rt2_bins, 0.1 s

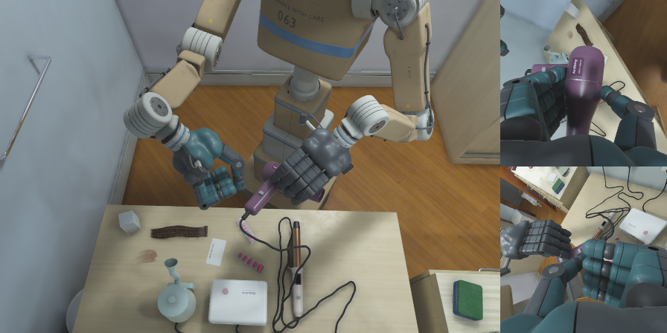R 631 115 1219, -17 64 -75, 83 -32 -46, 0, tips 0 0 180, 43 9 145, 14 9 145, -14 9 145, -43 9 145. L 503 211 1114, 57 -37 -73, -80 -2 -61, 62, tips 0 45 179, 43 -44 183, 14 -44 183, -14 -44 183, -43 -44 183. Camera 906 357 1949, -40 -29 -87, -54 84 -3

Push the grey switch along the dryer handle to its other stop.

0 127 132 124 128 128 128 255 128 128 128 128 128 128 128 128 128 128 128 128 128 128 128 128 128 128 128 128 128 177 128 128 128 128 128 128 128 128 128 128 128 128 128 128 128
